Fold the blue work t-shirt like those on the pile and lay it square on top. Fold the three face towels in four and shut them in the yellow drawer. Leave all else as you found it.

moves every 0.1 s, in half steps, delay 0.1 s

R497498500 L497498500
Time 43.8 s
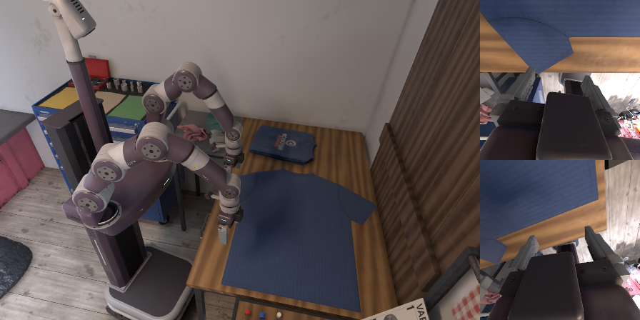C540 R497731424500600500463500407094e443631425 L500732504500600500463500407094e457620509

R497500500500498500500 L497498500500502500500
R498500497500496500500 L498500501500504500500
R500504493500490500500 L498504504500508500500
R500508490500482500494 L496508508500514500496
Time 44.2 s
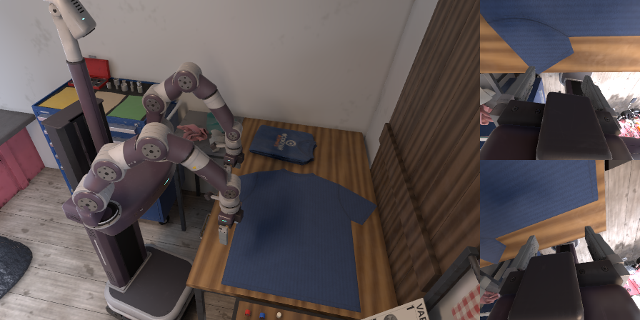C540 R497731424500600500465499406094e443631425 L500732504500600500461500408094e457620509

R499510486500474500500 L495510511500520500500
R499514481500468500497 L495514514500524500497
R499516481500466500500 L495516516500526500500
R500516480500464497497 L495516516502528499500
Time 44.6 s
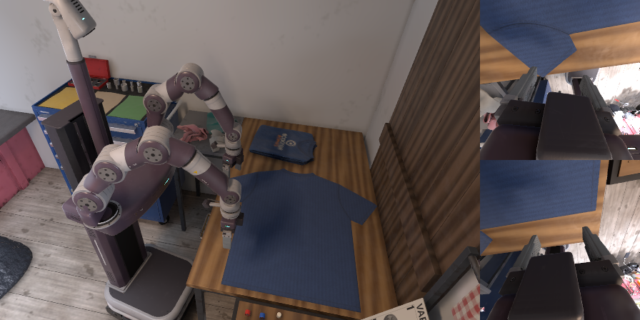C540 R498735420499600500486500401085e445633424 L499735507500600500447499415087e458621510

R499516478500464497500 L496514515502528499500
R497516480500466500497 L496514515499528498496
R500516480500466500500 L495516514500528500500
R500516480500464500497 L493516515500528500497
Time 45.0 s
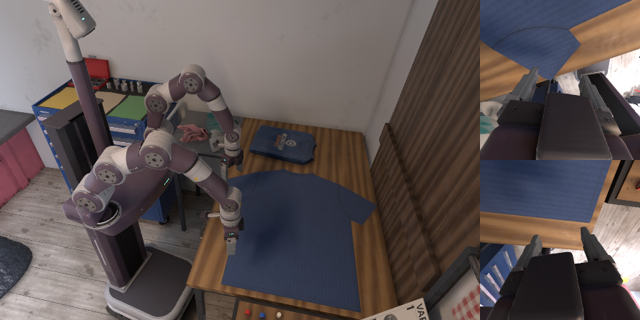C540 R498739416500600500514500401079e446635421 L499739511500600499429500429083e460623512

R500516480499464498500 L495514516502528499500
R500518480499464498496 L495514516502528499500
R499516478500464500500 L496516515500528500500
R499516478500466500497 L496516515500528500495
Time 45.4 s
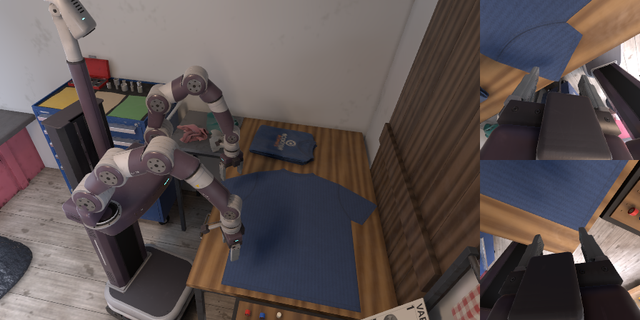C540 R499743411500600500541500409072e448638419 L498743514500600500416500446080e463625514

R500516480499466498500 L496516515500528500500
R500516480499464498497 L495516516502528499500
R500516480500464500500 L495516516502528499500
R499516478500464500497 L495514514500528500496
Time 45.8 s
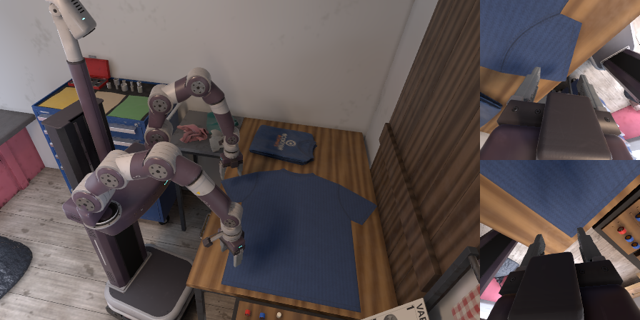C540 R499747407500600500565500424066e450641416 L497747518500600500406500466075e465628516

R499516478499466498500 L495514514500526500500
R500516480499466498497 L495516516500526500497
R499516481500464500500 L495516516502528499500
R499516481500464500496 L496514515502528499500
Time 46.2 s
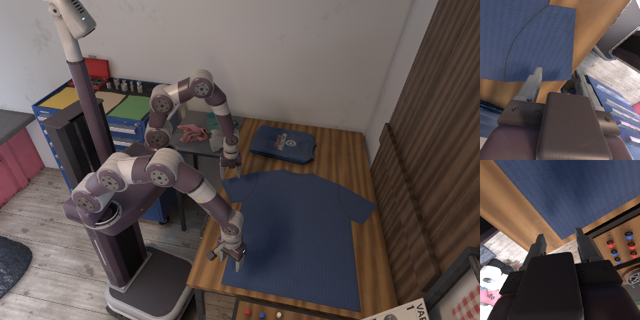C540 R500751402500600500583500444060e451644413 L497751521500600500401500487068e467630518

R500516480499464498500 L496514515500528500500
R500518480499464498500 L495516516499528498496
R500514483500470500500 L495514514499526498500
R499510486500476500500 L495510511502520499500
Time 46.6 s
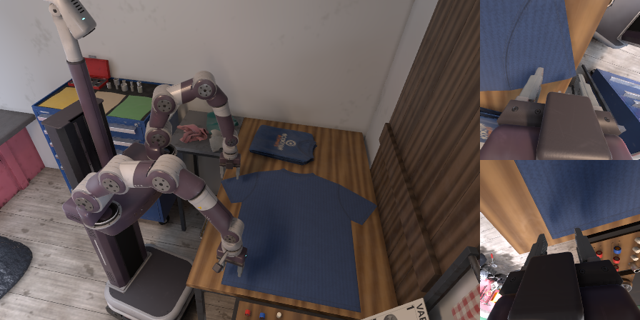C540 R500755398500600500595500469056e453648410 L496755525500600499400500509064e469633521

R499506488500482500500 L497506510502514499500
R499504491500488500497 L498504504500508500500
R498502497499494498500 L498502501500504500500
hold
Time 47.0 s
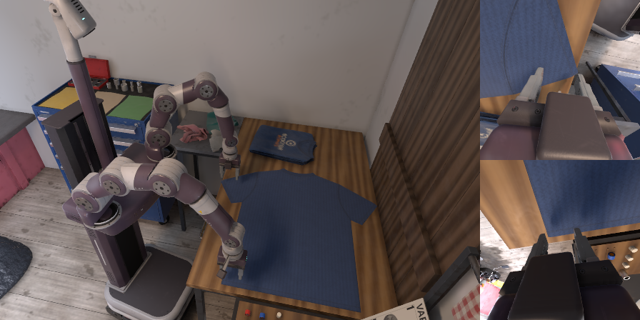C540 R500757396500600500598500481053e453650409 L496757526500600500402500518064e471634522

R497498500
hold
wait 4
R497498500 L497496500
L494496499
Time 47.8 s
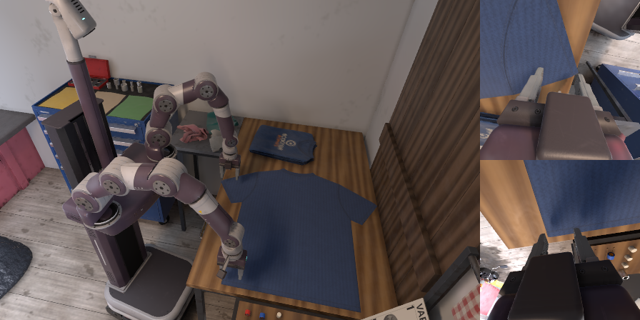C540 R500757396500600500598500481053e453650409 L496757526500600500402500519064e471635522

hold
R497498500
hold
R497498500
R497500500 L500500500
R497504500 L500504500
R497512500 L501512502
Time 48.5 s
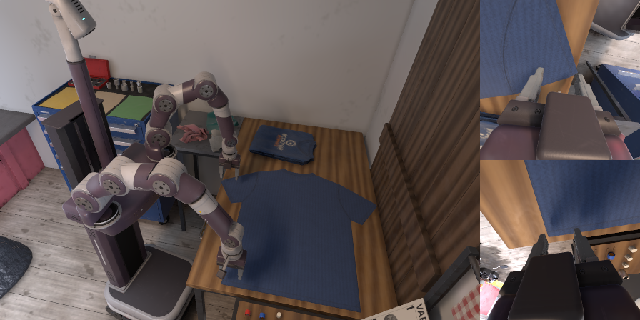C540 R500757396500600500598500481053e453650409 L496757526500600500402500519064e471634522

R499522498 L503522500
R499528498 L506526501
R499528498502500499500 L504528502
R497522500 L501522502
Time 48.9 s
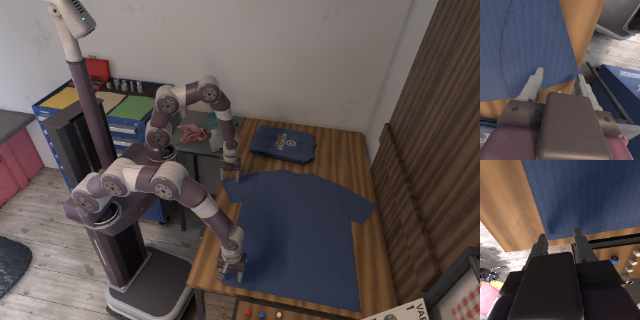C540 R500761396500600500598500481053e455653408 L497761527500600500402500519064e474638523

R497514500 L500512500
R497506500500500500500 L500504500
hold
hold
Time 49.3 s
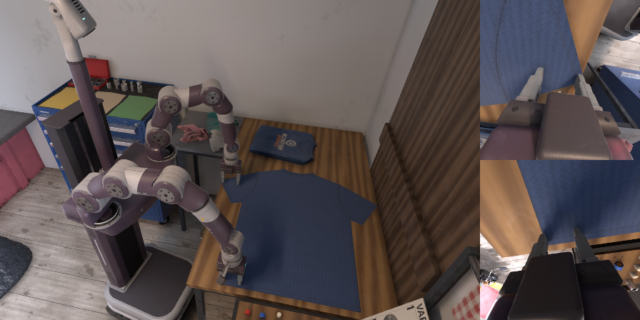C540 R500765396500600500598500481053e456656408 L498765527500600500402500519064e476641523

L497498500
R500500500 L497500500
R498502501 L497502500
R497504500 L499502498
R497504500 L499502498
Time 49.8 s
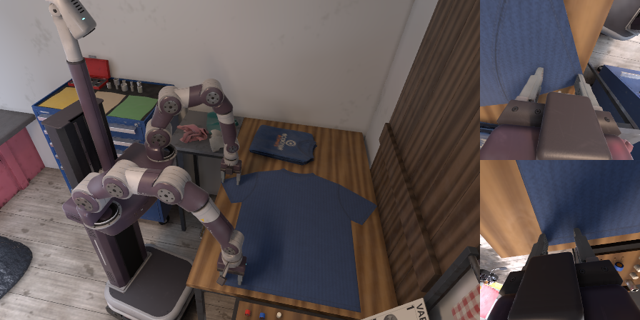C540 R500766396500600500598500481053e456656408 L498766527500600500402500519064e476642523

R499504498 L497504500
R497504500 L498504501
R497504500 L498502501
R497504500 L497502500
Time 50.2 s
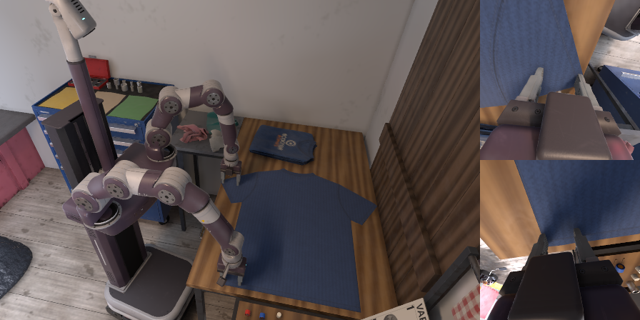C540 R500767396500600500598500481053e456657408 L498767527500600500402500519064e477643523

R497504500 L499504498
L499504498
R497506500
hold
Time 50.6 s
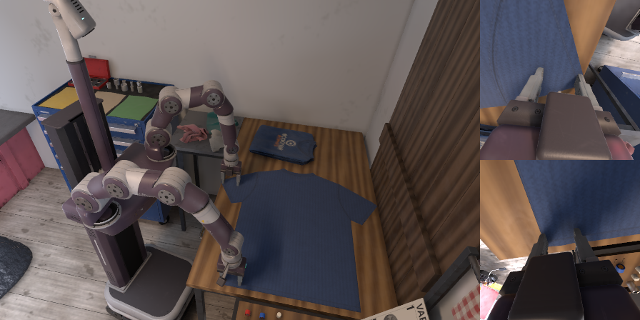C540 R500767396500600500598500481053e456657408 L498767527500600500402500519064e477643523

hold
R497504500501500502494 L499504498500500500490
L499504498500500500490
L499502498500500500490
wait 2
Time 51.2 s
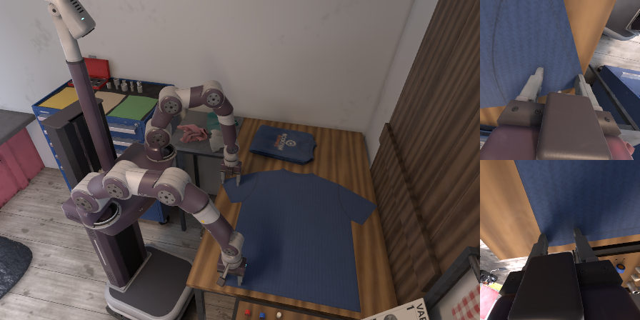C540 R500767396500600500598500481053e456658408 L498767527500600500402500519064e477643523

hold
R496506501
L497504500
R496504501500500500493 L497504500500500500493
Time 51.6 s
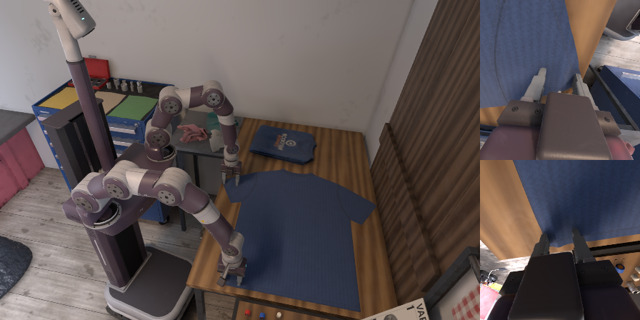C540 R501767396500600500598500481047e456657408 L498767527500600500402500519054e477643523

L497502500
hold
hold
R496506501501500502493 L497504500500500500492
hold
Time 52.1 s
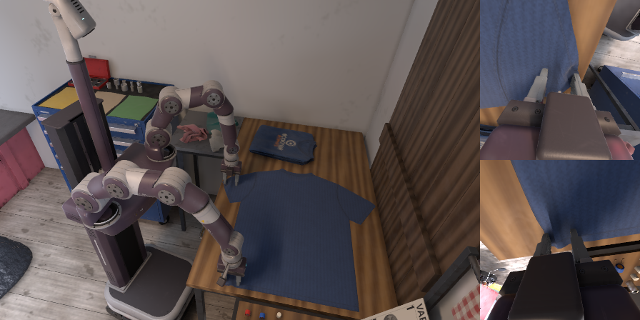C540 R501767396501600500598499481040e456657408 L498767527500600500402500519048e477643523

L497502500
R496504501
R496504501501500502493 L497504500500500500490
L497504500500500500490
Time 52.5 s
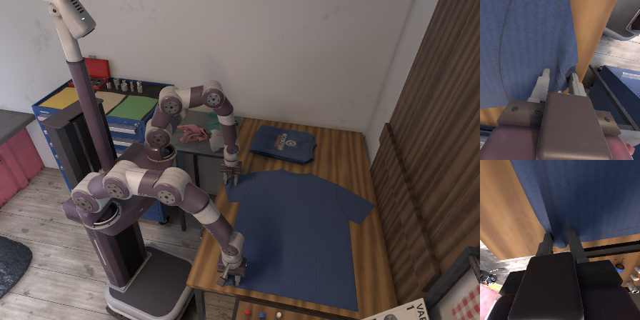C540 R501767396501600500598499481027e456657408 L498767527500600500402500519031e477643523

hold
R496506501 L497502500
R496506501500500500493 L497502500500500500493
hold
R493504500 L497504500
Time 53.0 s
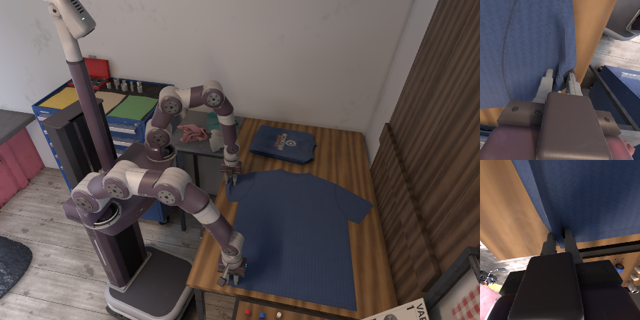C540 R501767396501600500598499481020e456657408 L498767527500600500402500519024e477643523

hold
R496506501501500502493 L497502500500500500490
hold
L497504500
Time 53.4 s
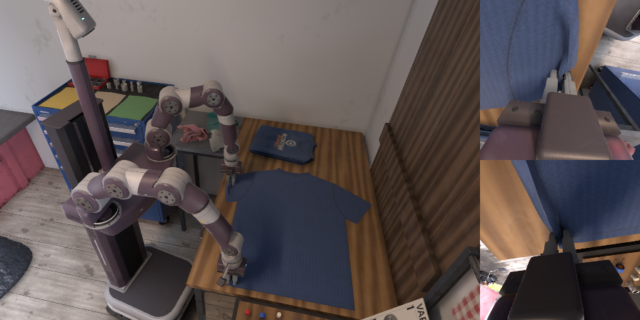C540 R500767396501600500598499481014e456657408 L498767527500600500402500519014e477643523

hold
R496504501501500502494 L497504500501500502494
hold
L497502500
R496506501
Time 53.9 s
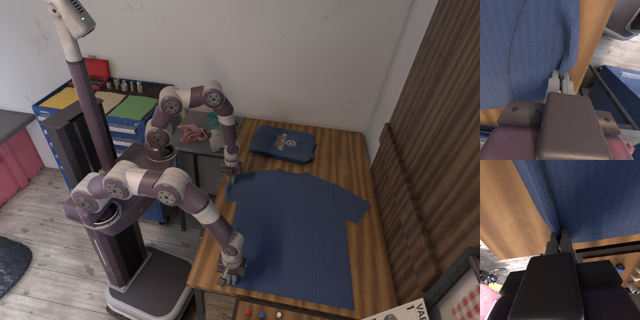C540 R500767396500600501598500481008e456657408 L498767527500600500402500519008e477643523

L497504500500500500495
hold
R496504501
L497502500
R496506501
hold
hold
R496504501 L497504500
hold
R496506501
L497502500
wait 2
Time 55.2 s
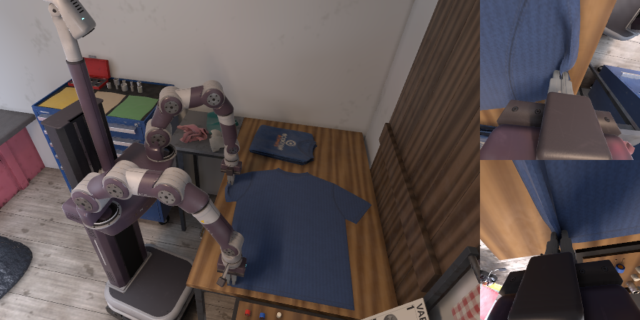C540 R500767396500600501598500481008e456657408 L498767527500600500402500519004e477643523

R496504501 L497504500
hold
hold
R496506501 L497502500
hold
hold
L497504500
R496504501
L497502500
hold
R496506501
L497504500
hold
R496504501
L497502500
R496506501
hold
hold
L497504500
R496504501
hold
L497502500
R496506501
hold
L497504500
hold
R496504501
L497502500
R496506501
hold
L497504500
hold
R496504501
L497502500
R496506501
hold
hold
L497504500
R496504501
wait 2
R496502501 L496500501
R493498500498500501500 L493494500
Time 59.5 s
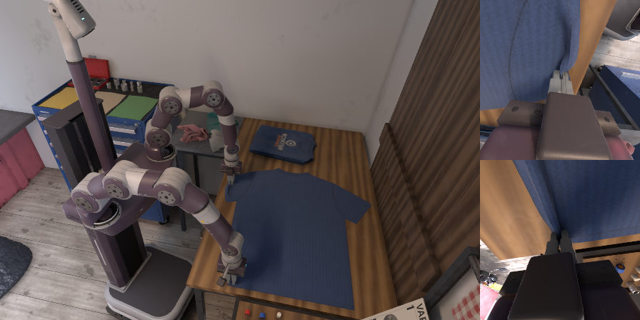C540 R500767396500600501598500481008e456657408 L498767527500600500402500519004e477643523

R488492501 L488486501
R485486503 L484480502
R479486505 L476484505
R475492506500500500495 L472492506
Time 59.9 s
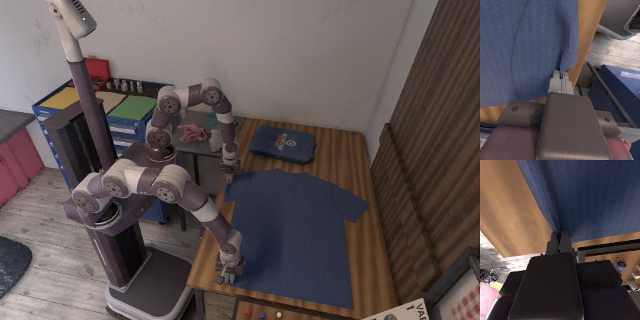C540 R498765396500600500598500481007e455655408 L495764527500600500402500519004e475641523

R472496506 L469496505
R471498504 L469496505
R468498506 L468496506
R465498506 L465498506
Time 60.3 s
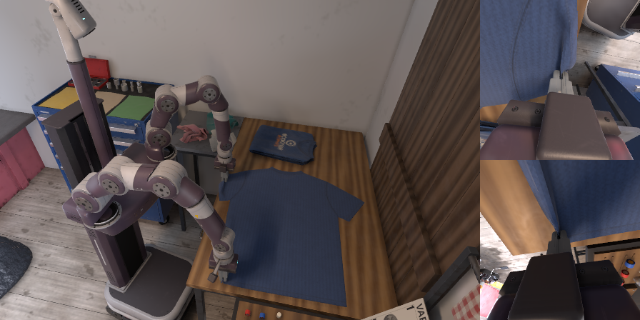C540 R492764398500600500598500481004e453651408 L489763529500600500402500519004e472639525

R463498507 L463498507
R463498507 L460496507
R460498507 L460498507
R458498506e491492501 L460498507e497494512
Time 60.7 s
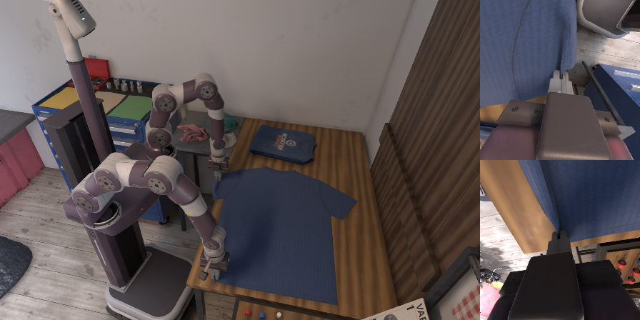C540 R484764399500600500598500481004e451648409 L481763530500600500402500519004e470637526

R454498509 L459498508
R454498509 L457498509
R451498508 L454498509
R449498508 L451496508
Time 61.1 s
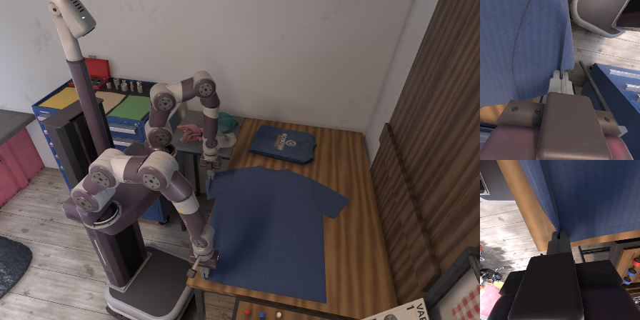C540 R475764401500600500598500481004e447644409 L472763532500600500402500519004e467637530

R447498509 L450496509
R447498509 L450498509
R453498507 L456500507
R462500505 L468500506
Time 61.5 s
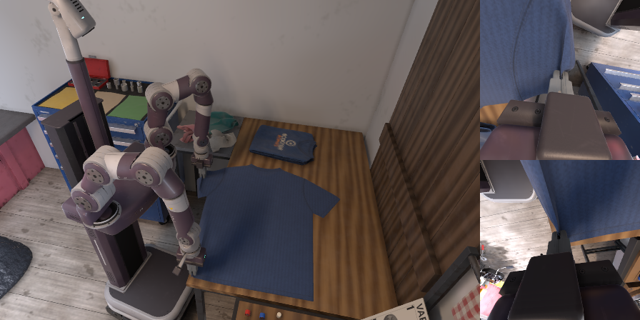C540 R464764403500600500598500481004e444641409 L461763534500600500402500519004e462636534

R474500504 L476498505
R482500503 L484498502
R493498500 Le519504516
Le521502515
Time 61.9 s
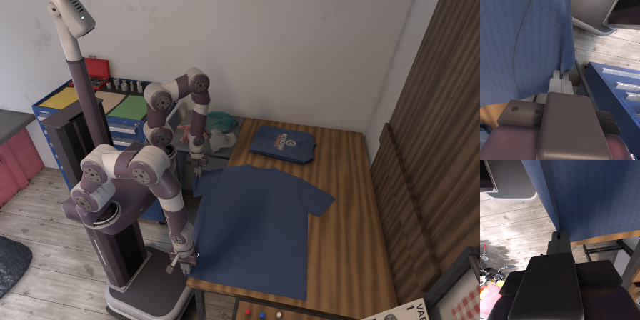C540 R459764404500600500598500481004e442640409 L457763535500600500402500519004e460636536

hold
hold
hold
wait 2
L500492500
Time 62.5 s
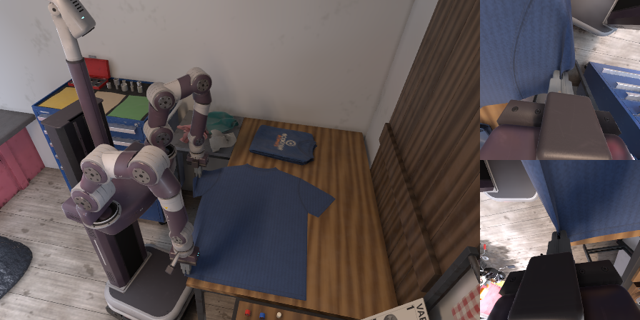C540 R459764404500600500598500481004e442639409 L457763535500600500402500519004e462636537

R500496500 L502486499
R503492498 L504474499
R506490498500500503500 L510462497
R509490496 L519452496
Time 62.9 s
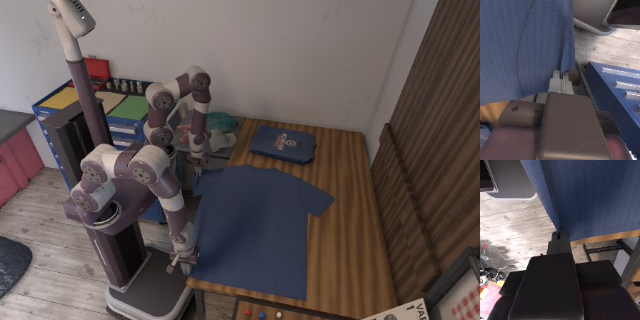C540 R459763404500600500598500481004e442639409 L458760535500600500402500519004e460633536

R512488496 L526444496500500500500
R513484498 L532444494
R513484498501502502500 L536450491
R508490497 L531464492
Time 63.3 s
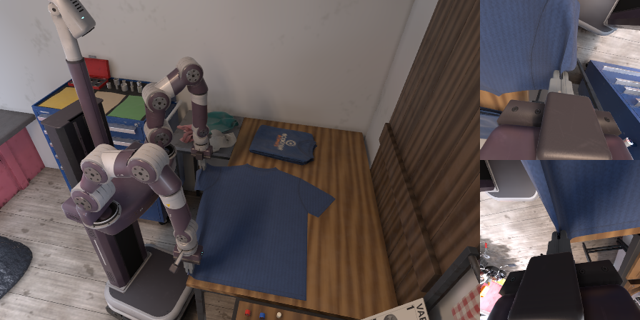C540 R462761403499600500598501481004e441638410 L464748533500600500402500519004e455622529

R505492496 L524476495
R506492498 L518482497
R504492499 L516482498
R502494499501500502500 L518482497
